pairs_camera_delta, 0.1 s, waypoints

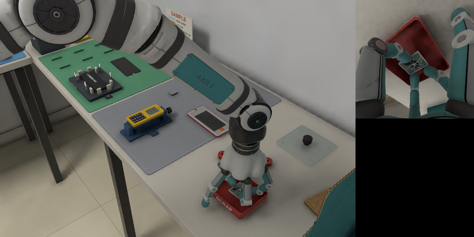R 154 178 861, 4 78 62, 63 46 -62, 33, tips 0 -25 133, 89 -29 145, 15 19 133, -15 20 132, -89 -29 145. Camera 706, -3 -78 -62

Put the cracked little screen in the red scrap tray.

position x=-1 y=+1 z=+1 grip=-16 thumb thumb_x=+0 thumb_y=+6 thumb_z=-4 index index_x=+1 index_y=+0 index_z=-1 middle middle_x=+1 middle_y=-5 middle_z=-2 ring ring_x=+0 ring_y=-5 ring_z=-2 little little_x=+0 little_y=+0 little_z=+0
